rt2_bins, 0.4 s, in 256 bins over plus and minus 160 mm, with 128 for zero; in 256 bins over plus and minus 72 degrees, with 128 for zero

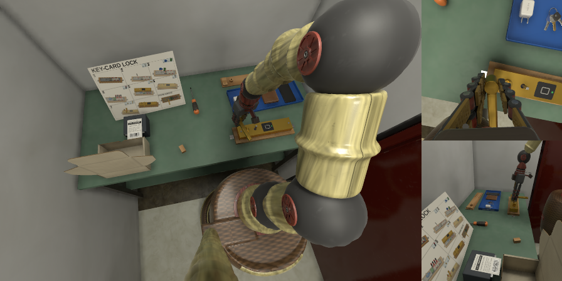R 438 -28 164, 10 0 -100, 29 -96 2, 24. Base. Camera 33 182 942, 38 -7 -92, -17 -99 0

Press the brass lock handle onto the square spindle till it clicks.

0 125 84 131 129 135 110 254 128 128 128
